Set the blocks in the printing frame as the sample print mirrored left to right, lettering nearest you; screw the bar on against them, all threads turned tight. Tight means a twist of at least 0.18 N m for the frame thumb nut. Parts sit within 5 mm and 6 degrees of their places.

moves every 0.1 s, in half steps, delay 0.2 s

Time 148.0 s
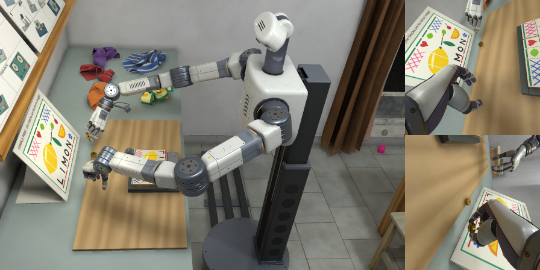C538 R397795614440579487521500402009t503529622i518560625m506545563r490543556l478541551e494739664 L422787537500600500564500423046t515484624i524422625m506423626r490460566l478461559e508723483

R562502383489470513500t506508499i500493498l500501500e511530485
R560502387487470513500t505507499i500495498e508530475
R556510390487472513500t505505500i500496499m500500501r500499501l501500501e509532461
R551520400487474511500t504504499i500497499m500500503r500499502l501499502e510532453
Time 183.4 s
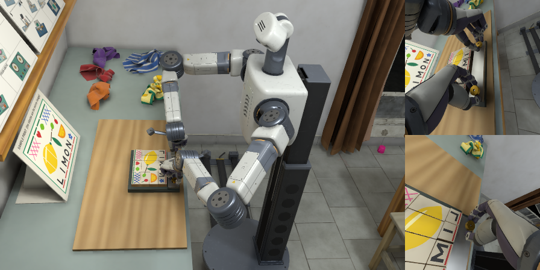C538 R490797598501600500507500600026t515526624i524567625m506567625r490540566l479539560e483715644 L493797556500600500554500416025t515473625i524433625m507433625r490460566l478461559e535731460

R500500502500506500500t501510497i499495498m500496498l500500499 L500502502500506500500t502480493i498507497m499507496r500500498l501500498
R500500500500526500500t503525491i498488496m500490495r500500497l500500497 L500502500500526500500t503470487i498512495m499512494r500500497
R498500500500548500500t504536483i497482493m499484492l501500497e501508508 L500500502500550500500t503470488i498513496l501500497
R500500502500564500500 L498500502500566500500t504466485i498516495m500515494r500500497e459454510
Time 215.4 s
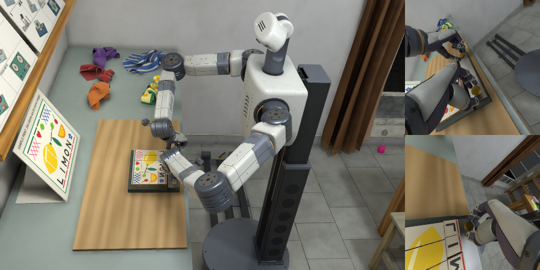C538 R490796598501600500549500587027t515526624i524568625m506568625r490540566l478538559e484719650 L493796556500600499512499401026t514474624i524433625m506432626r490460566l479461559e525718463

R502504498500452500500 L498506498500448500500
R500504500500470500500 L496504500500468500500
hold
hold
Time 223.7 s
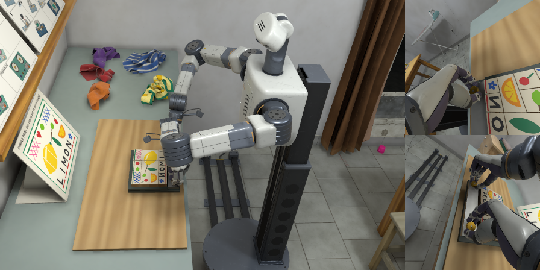C538 R491797598501600500480500402018t518529624i524560625m506564625r490543556l478542551e509725699 L493797556500600500458500591015t523467624i524437625m505436624r490457556l478458551e496718508

R496484502 L500484500m500496500
R498468502m500502500 L500468500
R499446506500496498500 L500446498500498500500t499501500i500499500m500500501r500500501l500500501e494446495
R499432516502488498500t498500500i500503500r500499502l500499501 L501432492500490500500t496502500r500500503l500501504e495426493
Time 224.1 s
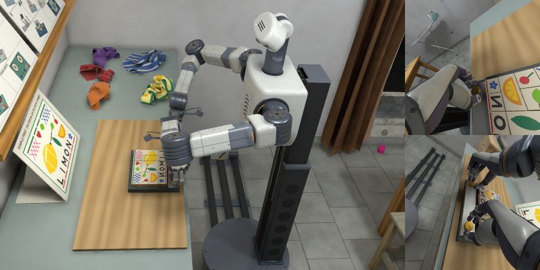C538 R490795599500600500478500403025t518526624i524565625m506568625r490542556l478542551e510724700 L493795556500600500459500591023t522471624i524433625m505432625r490457556l478458551e496717508

R490430541502470500500r500499506l501498505 L498428480500472500500t495503501m501500500r500501503l500501503
R484440565500454500500t497500500m501500500r500499505l500499504 L497440464500450500500t495503501r500502507l501502505
R479462578500444500500i499501500l500499503 L496464449500432500500r500501504l500500503
R479486582500438498500r500500502l500500502 L495486439500418498500r500500504l500500503
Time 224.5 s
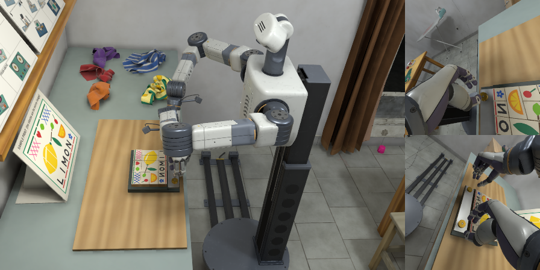C538 R488781605500600501492501400027t517525624i524567625m506568625r490541560l478540554e511717704 L493781554500600500447500585026t518473624i524433625m506433625r490458559l478459554e495705505

R481498585498434498500r500500502e510502505 L494500435500412498500t499500500r500500502l500500502e535478423
R481500583498438498500r500500502l501500502e508498505 L493502437500412500500r500500502e541474425
R484500571500450500500r500500502 L493500437500412500500r500500502e552490416
R490502549500464500500r500500502l500500502 L497500438500414500500r500500502l501500501e560514413
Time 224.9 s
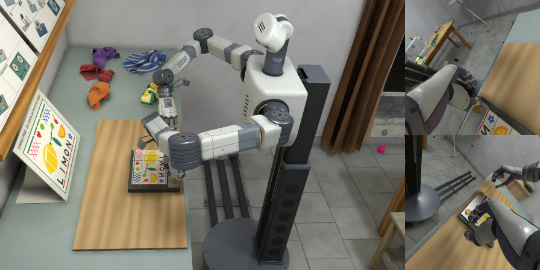C538 R484778622500600500536500407027t515525624i523568625m507568625r490541563l478540557e517713709 L492778541500600500409500541027t516475625i524433625m506432625r490459564l478460558e502703489

R494504526502480498500r500500502l500500502 L497500438500418500500r500501501
L497500444500424500500
Rr500499501 L498502458500444500500l500501501
L498500476500466500500
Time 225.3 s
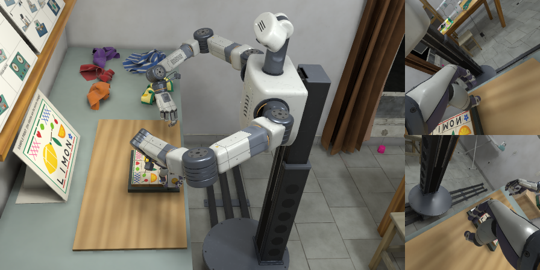C538 R482778631500600500555499417027t515525624i523568625m507568625r490541565l478540559e517713709 L491778528500600500402500481027t515475625i524433625m506432625r490460566l479460559e513703472

L499498490500484500500
hold
Ll501500500
hold
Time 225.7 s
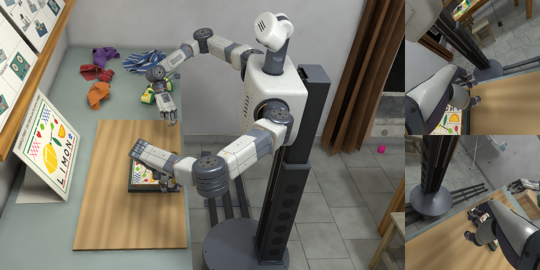C538 R482778631501600500555500417027t515525624i523568625m507568625r490540566l478540559e517713709 L491778524500600500409500458027t515475625i524433625m506432625r490460566l478461560e521704464

hold
hold
hold
hold
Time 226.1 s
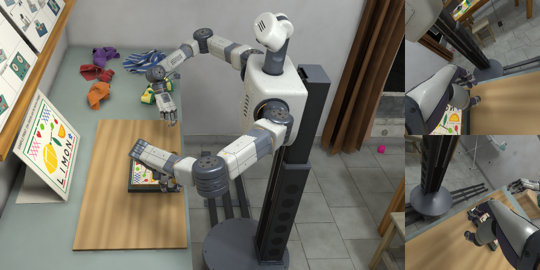C538 R482778631501600500555500417027t515525624i523568625m507568625r490540566l478540559e517713709 L491778524500600500409500459027t515475625i524433625m506432625r490460566l479461560e521704464

hold
hold
hold
hold
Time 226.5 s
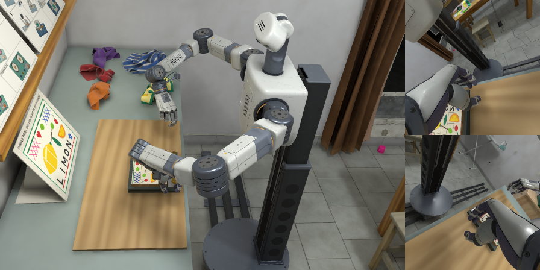C538 R482778631501600500555500417027t515525624i523568625m507568625r490540566l478540559e517713709 L491778524500600500409500459027t515475625i524433625m506432625r490460566l479461560e521704464

done
